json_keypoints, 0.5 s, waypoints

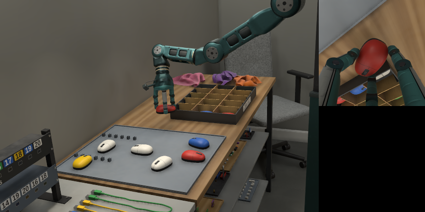R 583 161 99, 9 -10 -99, 70 -70 13, 66, tips 0 -36 160, 38 22 164, -38 22 164. Base. Camera -640 1422 701, 67 -67 -32, -72 -69 -7
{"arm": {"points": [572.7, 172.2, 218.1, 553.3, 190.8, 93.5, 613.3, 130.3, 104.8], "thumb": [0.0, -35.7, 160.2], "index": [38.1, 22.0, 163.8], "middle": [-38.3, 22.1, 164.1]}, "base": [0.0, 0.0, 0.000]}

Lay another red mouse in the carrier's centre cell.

{"arm": {"points": [598.7, 66.4, 210.2, 598.3, 61.4, 85.1, 666.5, 62.8, 105.0], "thumb": [0.0, -24.8, 158.5], "index": [33.1, 20.0, 163.8], "middle": [-31.8, 18.4, 164.1]}, "base": [0.1, 0.0, 0.000]}
